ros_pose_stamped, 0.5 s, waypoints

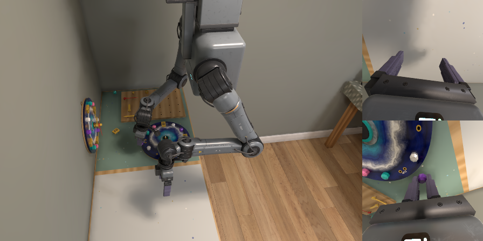R 345 8 89, 17 -6 -98, 36 93 0, 21. L 246 349 171, 9 18 -98, -8 98 18, 94. Base. Camera 296 986 1233, -13 -69 -71, -99 15 3
right_pose: {position: {x: 0.3448, y: 0.0080, z: 0.0887}, orientation: {x: 0.180, y: 0.980, z: -0.017, w: 0.088}}
right_gripper: {position: 0.0214}
left_pose: {position: {x: 0.2457, y: 0.3486, z: 0.1710}, orientation: {x: -0.033, y: 0.994, z: 0.090, w: 0.048}}
left_gripper: {position: 0.0940}
base: {forward: 0.0000, left: 0.0000, turn_left: 0.000}

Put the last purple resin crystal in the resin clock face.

right_pose: {position: {x: 0.2639, y: 0.0505, z: 0.0748}, orientation: {x: 0.212, y: 0.973, z: -0.017, w: 0.085}}
right_gripper: {position: 0.0004}
left_pose: {position: {x: 0.2457, y: 0.3484, z: 0.1710}, orientation: {x: -0.033, y: 0.994, z: 0.090, w: 0.049}}
